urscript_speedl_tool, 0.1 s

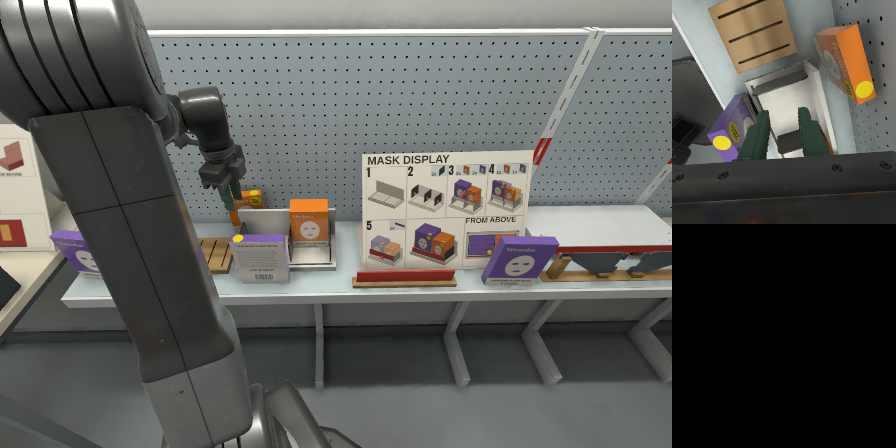R -243 466 594, 0 100 5, 22 -5 98, 29. Base. Head -36 42. Camera 653, 0 67 74, 100 0 0

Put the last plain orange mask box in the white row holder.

speedl(in_tool([0.218, -0.054, 0.009, 0.03, 0.00, 0.25]), a=5)
rq_move(188)
set_base([0.000, 0.000, 0.00])
set_head([0.00, 0.00])
